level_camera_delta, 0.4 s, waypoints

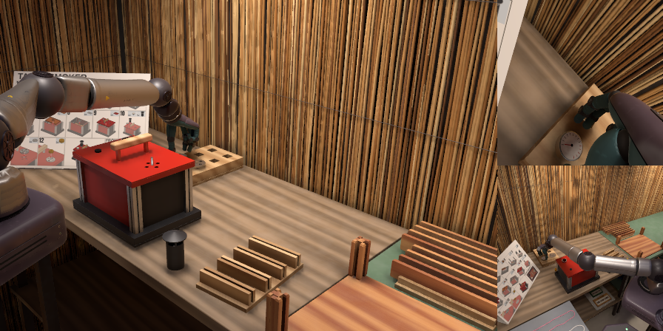R -193 589 1509, 0 100 -1, 49 0 87, 55, tips 14 12 124, 24 81 125, 6 82 125, -10 40 65, -21 39 60. Base. Camera 654, 1 39 92, 100 -2 0

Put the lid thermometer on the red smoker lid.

R500513500500500500501t500500500i500501500m500501500r500500500l501500500 B500500500
